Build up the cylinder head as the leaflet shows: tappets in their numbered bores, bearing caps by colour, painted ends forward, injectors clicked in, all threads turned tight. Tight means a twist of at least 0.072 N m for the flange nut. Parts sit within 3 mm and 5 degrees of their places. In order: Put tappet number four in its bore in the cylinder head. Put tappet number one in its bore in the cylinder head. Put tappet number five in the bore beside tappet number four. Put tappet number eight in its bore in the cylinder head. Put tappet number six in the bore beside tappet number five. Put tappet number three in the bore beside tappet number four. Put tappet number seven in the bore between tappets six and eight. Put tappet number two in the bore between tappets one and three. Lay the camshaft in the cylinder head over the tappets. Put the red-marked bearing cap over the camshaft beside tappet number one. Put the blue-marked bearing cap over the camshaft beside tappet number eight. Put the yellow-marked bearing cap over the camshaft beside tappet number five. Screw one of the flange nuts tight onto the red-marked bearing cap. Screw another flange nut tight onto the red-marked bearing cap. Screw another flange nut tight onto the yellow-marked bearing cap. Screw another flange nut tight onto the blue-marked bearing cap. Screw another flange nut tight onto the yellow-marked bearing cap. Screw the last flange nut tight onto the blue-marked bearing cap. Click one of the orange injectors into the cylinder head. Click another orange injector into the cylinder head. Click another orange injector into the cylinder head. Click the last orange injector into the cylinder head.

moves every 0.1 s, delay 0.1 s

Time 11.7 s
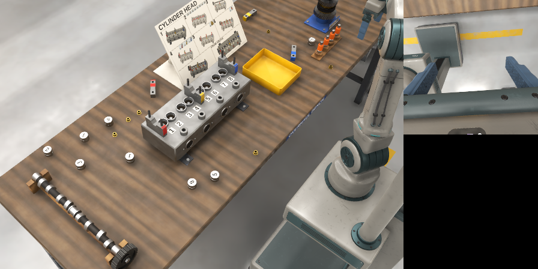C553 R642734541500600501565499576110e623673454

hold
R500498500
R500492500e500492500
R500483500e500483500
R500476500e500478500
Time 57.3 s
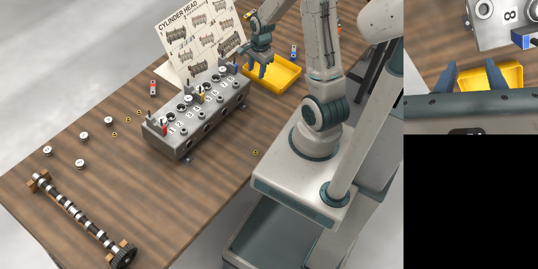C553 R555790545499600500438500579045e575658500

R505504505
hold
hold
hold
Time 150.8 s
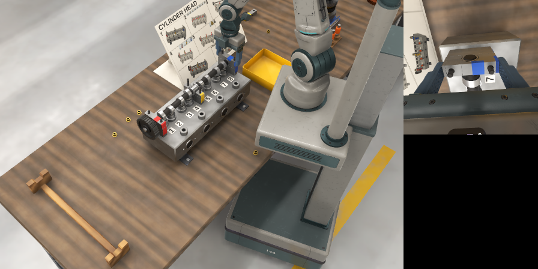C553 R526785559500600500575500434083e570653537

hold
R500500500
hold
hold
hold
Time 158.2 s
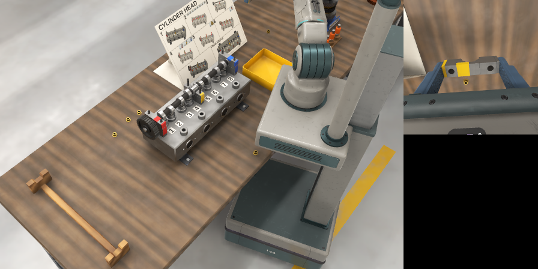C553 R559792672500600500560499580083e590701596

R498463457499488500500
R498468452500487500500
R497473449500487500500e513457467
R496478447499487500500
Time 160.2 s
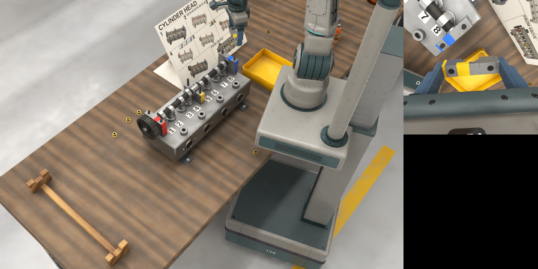C553 R529766564501600500469500595083e586649532

R467503455499487501500
R465503456499487500500
R464504456500486500500
R464505456500486500500
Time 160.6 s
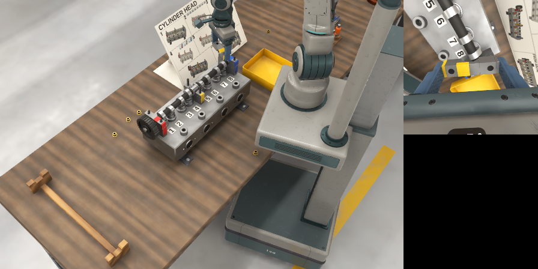C553 R516768547501600500453500589083e582650534

R463505457500486501500
R463506459499485501500
R464508461499485500500
R471509468500486500500
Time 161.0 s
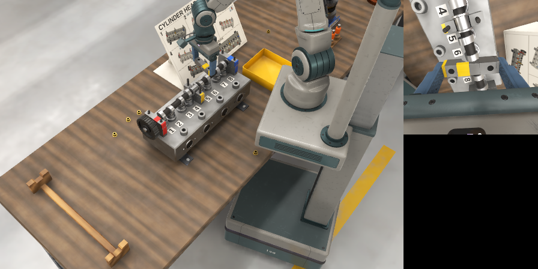C553 R501770529500600500436500577083e569655540

R479509477500487501500
R490510488500492501500e484510508
R497510497e490507507
R500506501
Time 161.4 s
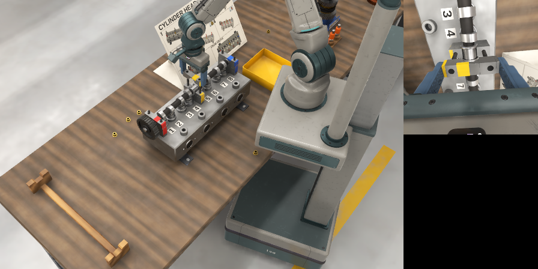C553 R493775521500600500425500566083e558660544

R501502500
hold
hold
hold
hold
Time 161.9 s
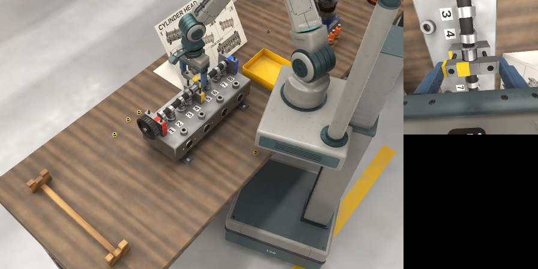C553 R493776521500600500425500566083e557661545

hold
R500500498500499500500
hold
R500501498
R500502499
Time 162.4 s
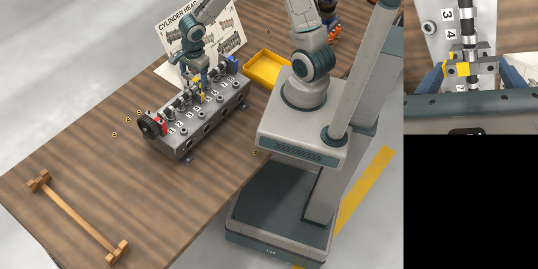C553 R493776520500600500425500566083e556661545

R500504500
R500505500
R501505500
R501506500
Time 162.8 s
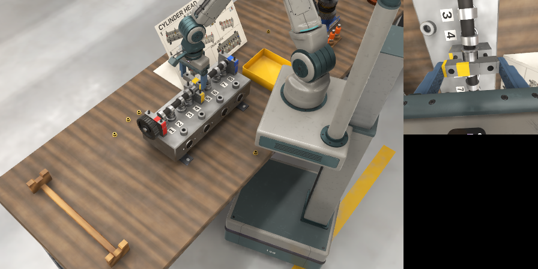C553 R493777520500600501425499566083e555661545

R501509500
R500500500
hold
hold
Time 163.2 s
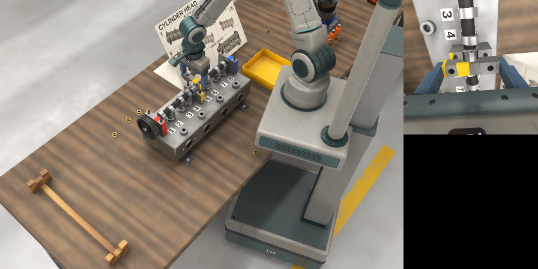C553 R493777520500600501425500566083e555661545

hold
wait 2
R500499500
R501497500
R500496500
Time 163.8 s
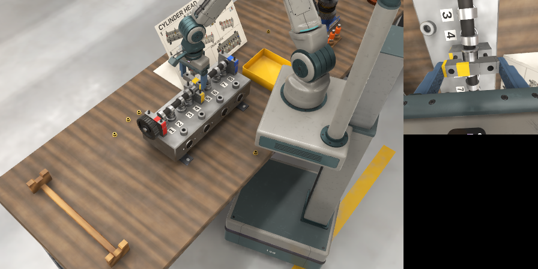C553 R493777520500600500425500566083e556661545

R500496500
hold
hold
hold
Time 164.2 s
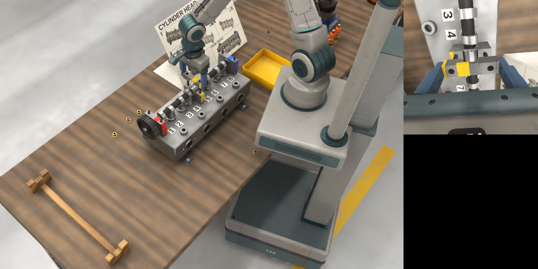C553 R493776520500600500425500566083e556661544

R500501500
R501503500
R501504500
R500505500
R500506500
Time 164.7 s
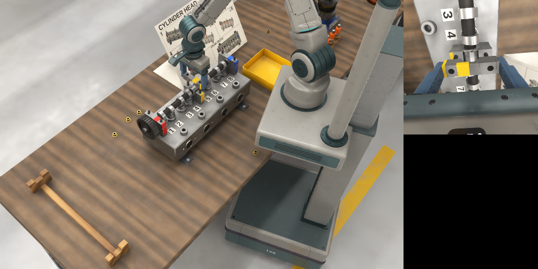C553 R493777520500600500425500566083e556661545

R500506500
R500506500
R500505500
R500505500
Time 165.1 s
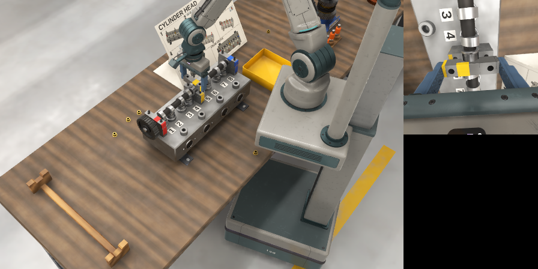C553 R493780520500600500425500566083e554662545

R500505500
R500506500
R500506500
R500506500
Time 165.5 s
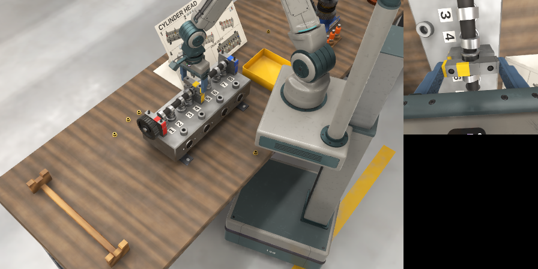C553 R493782520500600500425500566083e553663546

R500505500
R500505500
R500505500
R500506499
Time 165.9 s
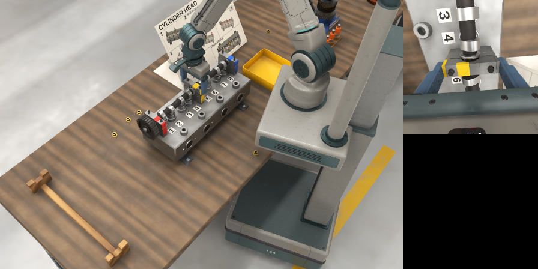C553 R493785520500600500425500566083e551664546

R500506499
hold
R500500500
hold
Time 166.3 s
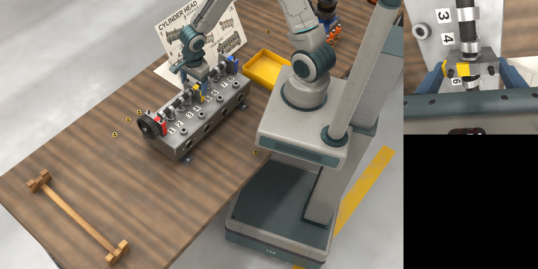C553 R493786520500600500425500566083e550664546

hold
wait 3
R500500500500500500513
hold
hold
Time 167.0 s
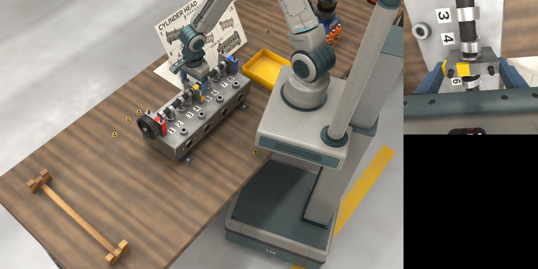C553 R493786520500600500425500566096e550665546

hold
R500496500
R500489500
R499480500500499500500
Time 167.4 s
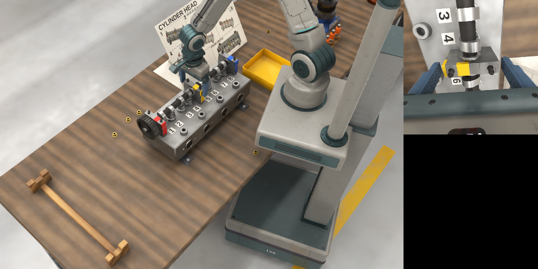C553 R493785520500600500425500566096e550664546

R497471501500496500500
R485471502499489500460
R466483504499478500460
R450497506500471500460
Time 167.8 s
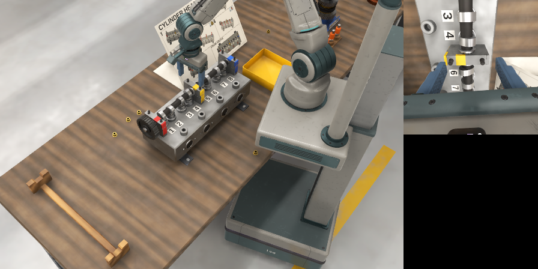C553 R487773521500600500415500552056e553663548

R443507506500470500472
R445512505500471500500e457542519
R447518506500473500500e457544515
R448524506500474500500e459545509
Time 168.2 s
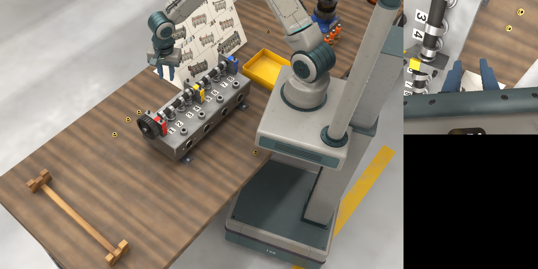C553 R464778524501600499401501512028e536680556

R451530505500475501500e461545504
R457536504500477501500e465546501
R463542504500480501500e468546498
R469548504500483501500e472545497
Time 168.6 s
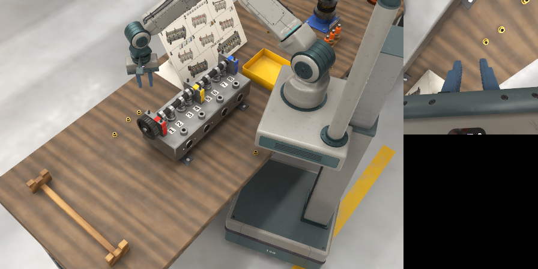C553 R447790526501600499402501482028e524695557

R477551503501485501500e477543497
R485550501501488501500
R491545500500492501500
R496535500500496501500
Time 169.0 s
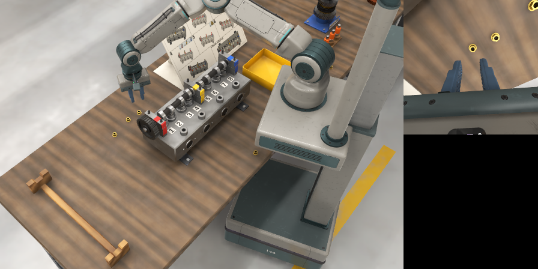C553 R438811527501600500407501462028e513713556

R499523500500498501500
R500512500
hold
R500501500
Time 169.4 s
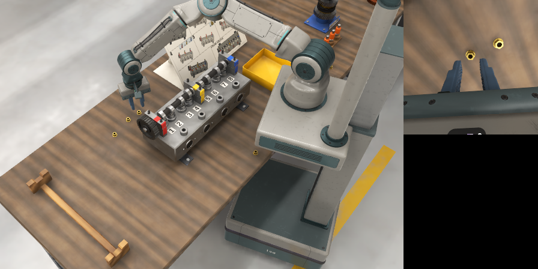C553 R438819527500600500408500460028e511720555

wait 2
R500500500500498500500
R501500500500494500500
R501500499500489500500
R501501499500485500500
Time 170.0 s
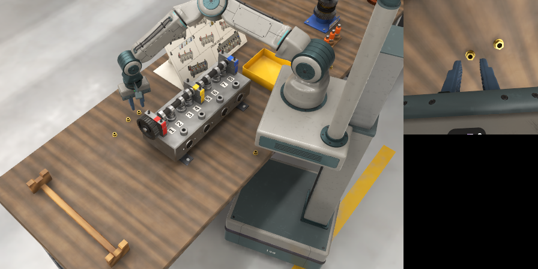C553 R438819527500600500411500455028e511720555

R500502499500483500500
R500503499500483500500
R501504499500483500500
R501506499500484500500
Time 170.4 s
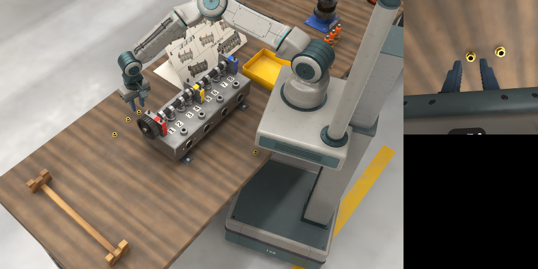C553 R438820527500600500424500435028e511722556

R501510500500488500500
R500514500500493500500e499513503
R500513500500497500500e498513502
R500509500e499508501
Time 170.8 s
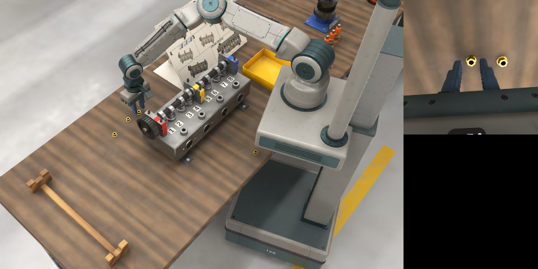C553 R438825526500600500435500424028e510726557

Re499502499
hold
hold
R500500500500500500478
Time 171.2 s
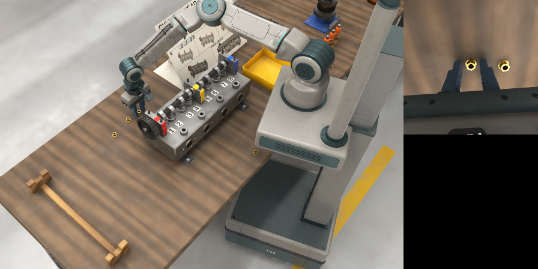C553 R438827526500600500435500424028e510727556

hold
hold
hold
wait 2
R500493500
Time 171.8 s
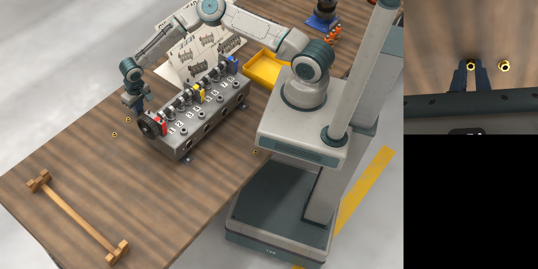C553 R438827526500600500435500424012e510727556

R500484499500499500500
R501469498500496500500
R503458495500493500500
R505451490500490500500
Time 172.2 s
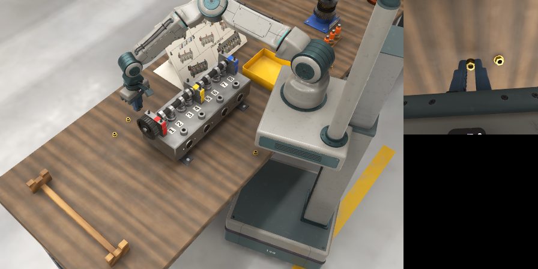C553 R439815525500600500440500420012e512719557

R508450483500487500500e509472500
R510452478500485499500
R512454474500483499500
R514457470500481499500
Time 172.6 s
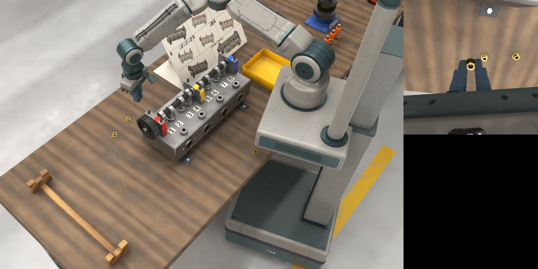C553 R442797518500600500455500411012e515710556

R515460467500480500500
R516463464499479500500
R517466462499477500500
R518470459500475499500e501488489
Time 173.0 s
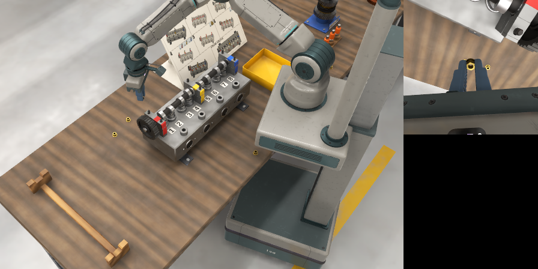C553 R449779502500600500488500401012e519697551

R518475460500474499500e498493488
R513485469500478500500e498497491
R509496481500483500500
R504505491500491500500
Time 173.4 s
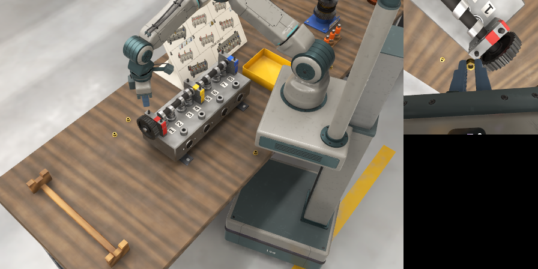C553 R455772488500600500520500402012e518696547

R501509498
R500507500
hold
hold
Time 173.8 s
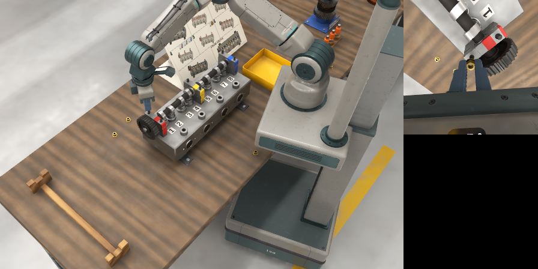C553 R455775487500600500522500403012e517697547

hold
R501501500
R502503499
R502505499
R501505500
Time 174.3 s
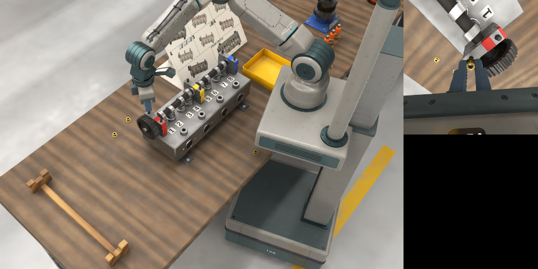C553 R456776487500600500522500403012e517697547

R500505500
R500506500
R500506500
R500506500
